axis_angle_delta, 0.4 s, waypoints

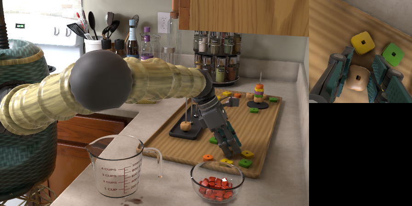R 678 -443 952, 41 -28 -87, -56 -83 1, 33. Base. Camera 76 -1314 1490, 34 87 -36, 93 -37 0

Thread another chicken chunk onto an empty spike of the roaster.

position: 0.1 0.2 2.8; gripper: 3.0
base: 0.0 0.0 0.0
